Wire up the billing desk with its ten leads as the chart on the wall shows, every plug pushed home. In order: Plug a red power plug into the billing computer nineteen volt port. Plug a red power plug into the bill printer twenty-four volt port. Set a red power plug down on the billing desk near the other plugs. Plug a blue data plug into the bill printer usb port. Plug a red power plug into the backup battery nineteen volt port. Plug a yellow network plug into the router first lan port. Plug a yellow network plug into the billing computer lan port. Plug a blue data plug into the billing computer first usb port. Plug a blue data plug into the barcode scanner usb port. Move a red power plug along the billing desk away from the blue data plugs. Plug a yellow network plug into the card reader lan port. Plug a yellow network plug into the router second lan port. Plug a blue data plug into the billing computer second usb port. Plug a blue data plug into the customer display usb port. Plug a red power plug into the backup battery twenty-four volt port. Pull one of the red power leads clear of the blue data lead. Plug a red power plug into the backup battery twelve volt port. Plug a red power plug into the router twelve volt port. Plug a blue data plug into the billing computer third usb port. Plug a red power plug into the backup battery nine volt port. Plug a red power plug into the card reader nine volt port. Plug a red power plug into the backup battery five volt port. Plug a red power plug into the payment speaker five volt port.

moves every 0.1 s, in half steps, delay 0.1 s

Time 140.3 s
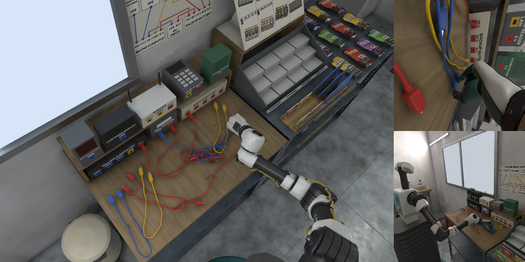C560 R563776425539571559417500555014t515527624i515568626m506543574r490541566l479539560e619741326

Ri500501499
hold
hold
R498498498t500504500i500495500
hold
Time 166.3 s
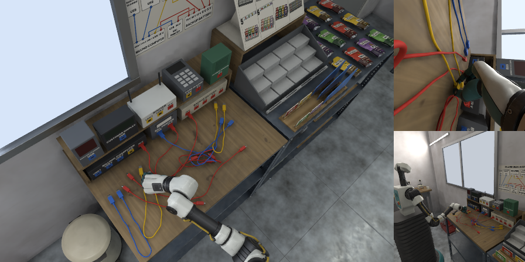C560 R468776359477571567405500468003t515533624i516558626m507543573r490540566l478539559e558754283

Rm500500497r500500497
Rt503526489m500500497r500500497l501500498
Rt503525490m500500497l501500498
Rm500500497r500500497l500500498
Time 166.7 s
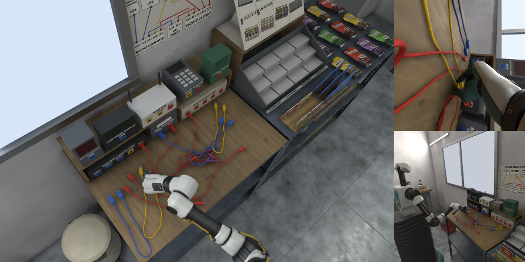C560 R468776359477570567405500468001t515534624i517558626m507543569r490540562l479539556e558754283

Rm500500497r500500497l500500498
R500498496
R500488496t504525490m500500497r500501497l500501498
R500474498
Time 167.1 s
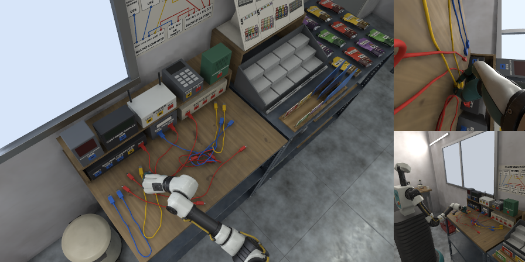C560 R468776359477571567405500468002t515534624i517558626m507543566r490540559l479540554e558754283

R500464498t504522491i504476489m500501497l500501498
R500462498t503514496i502483494r500501499
R500468498t503511497i502487496l500501499
R500472498t502511497m500501499r500501499l500501499
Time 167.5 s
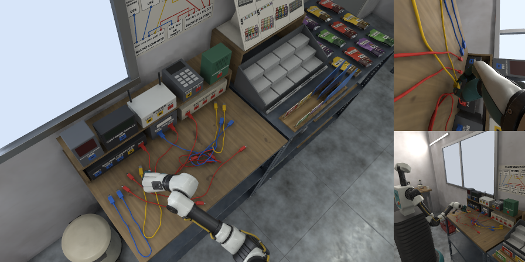C560 R468770359477571567405500468003t515533624i516558626m507544563r490541557l478541551e558753285

R500480498r500501499
R500484498r499501499
hold
hold
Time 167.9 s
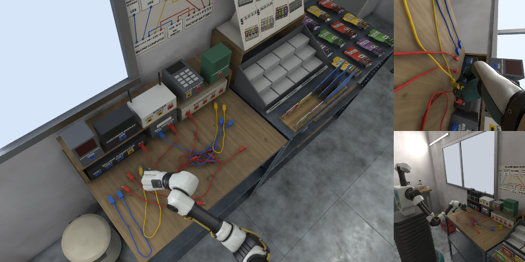C560 R468767359477571567405500468004t516533624i517557626m507545562r490542556l478542551e558752286

hold
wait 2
R500478496504496498500
R500456496508490495500
R502432498512484495500
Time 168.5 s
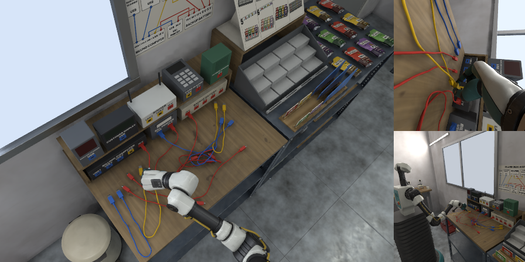C560 R468763358476569568406502465004t516533624i517557626m507545562r490542556l478542551e558751287

R502418498513480493500
R502400500517478490500
R504388502519478490500
R505382506519478492500t502514496i502486495r500501500
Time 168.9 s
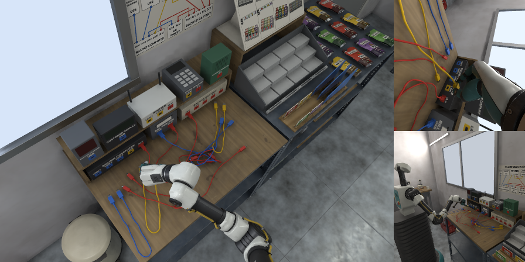C560 R468744359470563572413512452004t516533624i517557626m507545562r490542556l478542551e559744297

R505380506519478492500t501513496i501488495
R505380506520480494500
R505384506518484496500
R505384508518486500500
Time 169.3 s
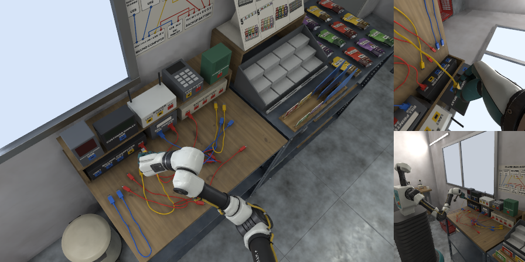C560 R469720361462554575421523443004t516533624i516558626m507545562r490543556l478542551e558733307

R505380508516486502500
R507382509516486502500
R509394513512488501500
R525442528501490492500
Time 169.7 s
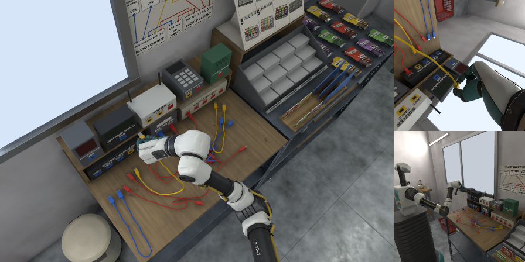C560 R469700363455546576426528439004t516533624i516558626m507545562r490543556l478542551e557725314

R541496544490494483500
R547548552480498478500
R545576550474500478500
R539588548472502483500
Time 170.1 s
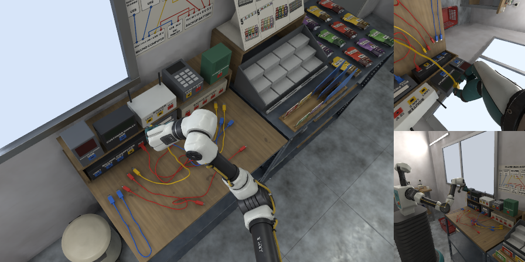C560 R478705373459560569432530433004t515533624i516558626m507545562r490543556l478542551e558716318

R533590549471502487500
R519592548472504497500
R503592548473504507500t502514495i503486495
R486582546479506514500
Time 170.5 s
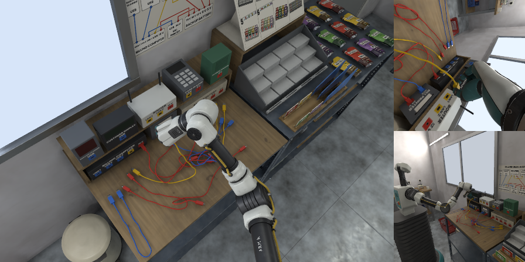C560 R483722382463573557432521430004t516533624i516558626m507545562r490543556l478542551e557717318

R474566543484508518500t502516494i503483494
R468544539492510519500t502519493i502481492
R469522533498510518500t503521493i503478491
R476506524501508514500t503523491i505475489
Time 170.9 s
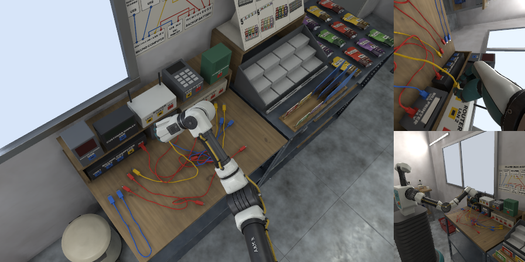C560 R476736392456574551426503433003t516534624i516558626m507545562r490543556l478542551e548718317

R483500516503506510500t503526490i505473488
R491496509t502519493i504480492
R494496505502502504500t501511497i502488496
hold
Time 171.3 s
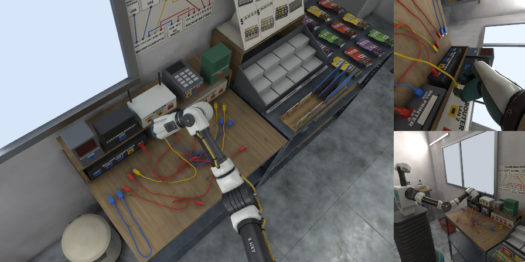C560 R474736395454571553424500435003t515534624i519558626m507545562r490543556l478542551e545717317

Ri499487495
Rt502512496
hold
hold
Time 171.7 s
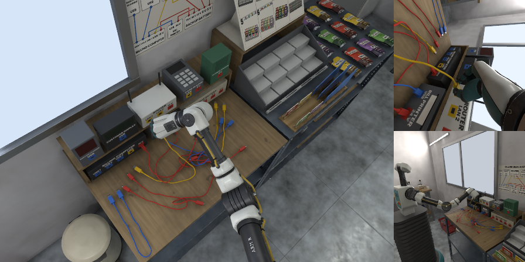C560 R473736396454571554424500435004t515533624i516557626m507545562r490543556l478542551e545717317

hold
hold
hold
R502494496
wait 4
R498496502498500500500
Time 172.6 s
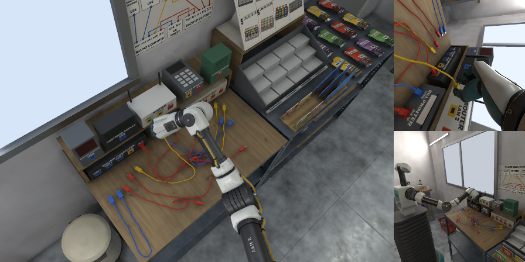C560 R473736396454571554424500435004t515533624i516557626m507545562r490543556l478542551e546717317

R493498507496500502500
R491496507
R492496505
R494494505
